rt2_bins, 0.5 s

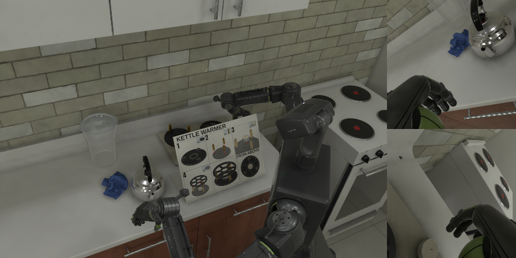R 307 -536 80, -17 11 -98, -53 -85 0, 52, tips 15 13 125, 24 80 125, 6 80 125, -10 41 66, -21 39 60. L 492 211 130, -1 0 -100, -92 40 1, 42, tips 15 -18 124, 21 -75 126, 4 -76 125, -13 -76 122, -28 -78 109. Base. Camera 154 904 1206, 21 -75 -63, -95 -31 5

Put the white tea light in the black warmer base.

0 129 127 102 127 128 128 116 128 128 128 128 128 128 128 128 128 128 128 128 128 128 128 128 128 128 128 128 128 142 128 128 128 128 128 128 128 128 128 128 128 128 128 128 128 128 128 128
